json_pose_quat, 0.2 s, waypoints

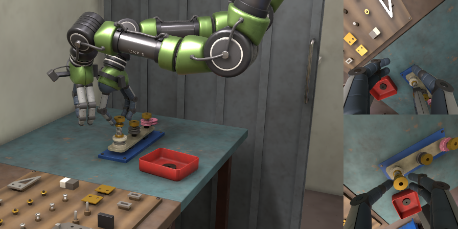R 568 62 114, -7 -17 -98, -38 -91 18, 32, tips 0 -25 144, 12 24 145, -12 25 146. L 600 199 154, 0 0 -100, 73 -68 0, 46, tips 0 32 146, 12 -31 146, -12 -31 147. Base. Camera -99 1277 560, 37 -88 -30, -92 -39 2
{"right": {"position": [0.568, 0.062, 0.114], "rotation": [0.090, 0.976, -0.196, -0.017], "gripper": 0.032, "thumb": [0.000, -0.025, 0.144], "index": [0.012, 0.024, 0.145], "middle": [-0.012, 0.025, 0.146]}, "left": {"position": [0.600, 0.199, 0.154], "rotation": [0.000, -0.916, -0.401, 0.000], "gripper": 0.046, "thumb": [0.000, 0.032, 0.146], "index": [0.012, -0.031, 0.146], "middle": [-0.012, -0.031, 0.147]}, "base": [0.000, 0.000, 0.000]}

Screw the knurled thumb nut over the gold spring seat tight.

{"right": {"position": [0.568, 0.063, 0.116], "rotation": [0.087, 0.989, 0.120, 0.012], "gripper": 0.034, "thumb": [0.000, -0.026, 0.145], "index": [0.012, 0.025, 0.146], "middle": [-0.012, 0.026, 0.147]}, "left": {"rotation": [0.000, -0.917, -0.398, 0.000], "thumb": [0.000, 0.032, 0.145]}, "base": [-0.001, 0.001, 0.000]}
